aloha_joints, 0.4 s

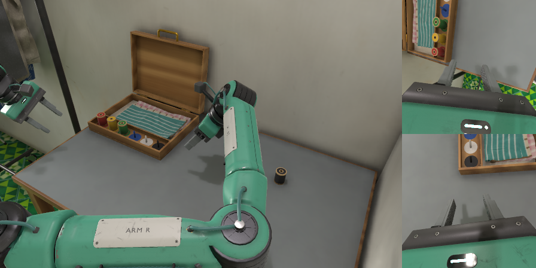R joints 103 76 -94 93 -53 84 -67, 553 -420 108, 5 59 -81, 100 -8 0, 57. L joints 117 30 -95 128 -93 67 -3, 455 -3 141, 40 -33 -86, -86 18 -47, 51. Torso joints 456. Base. Camera -118 -672 676, 75 26 -61, 33 -95 0
[2.049, 0.532, -1.656, 2.241, -1.631, 1.161, -0.045, 0.46, 1.804, 1.322, -1.642, 1.627, -0.929, 1.467, -1.166, 0.52, 0.456, 0.000, 0.000, 0.000]

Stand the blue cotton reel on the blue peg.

[2.050, 0.532, -1.655, 2.240, -1.630, 1.161, -0.046, 0.46, 1.774, 1.374, -1.619, 1.515, -0.933, 1.586, -1.325, 0.52, 0.456, 0.000, 0.000, 0.001]
